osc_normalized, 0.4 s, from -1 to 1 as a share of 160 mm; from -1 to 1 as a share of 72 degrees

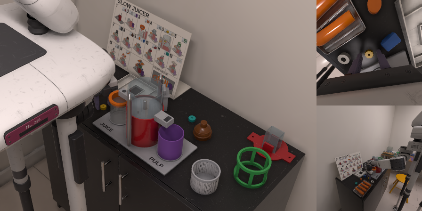R 569 228 22, 0 0 -100, 95 -30 0, 42. Base. Camera -380 -844 1267, 58 48 -66, 67 -74 5

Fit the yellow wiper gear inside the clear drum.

[-0.002, 0.001, -0.006, 0.000, 0.000, 0.000, 0.61, 0.000, 0.000, 0.000]
